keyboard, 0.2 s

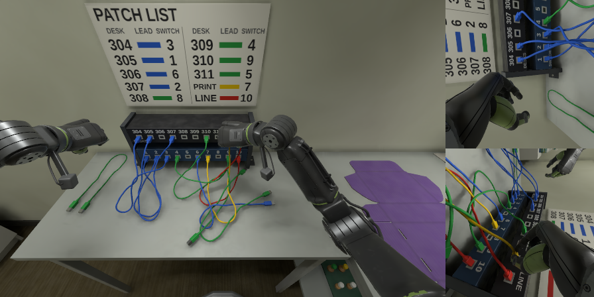R 23 364 449, 0 64 76, -100 0 0, 0, tips 17 34 124, 17 56 124, 6 44 72, -10 40 63, -21 40 56. L -405 341 390, -55 71 44, -63 0 -78, 16, tips 15 -25 124, 15 -68 125, 6 -44 74, -10 -40 66, -22 -39 59. Base. Head 0 42. Camera 1351, 0 67 75, 100 0 0

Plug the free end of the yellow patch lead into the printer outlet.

R> z18 thumb 0 -3 -1 index -2 5 0 middle 0 0 1 ring 0 -1 2 L> x1
